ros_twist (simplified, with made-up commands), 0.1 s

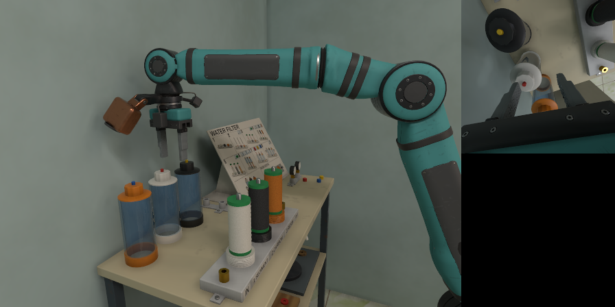R 734 349 246, 0 0 -100, -100 -8 0, 63. Camera 119 827 421, 64 -74 -23, -76 -65 -3

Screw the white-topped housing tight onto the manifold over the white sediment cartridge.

twist: {linear: {x: 0.050, y: 0.033, z: -0.050}, angular: {x: 0.08, y: -0.02, z: 0.36}}
gripper: {position: 0.063}
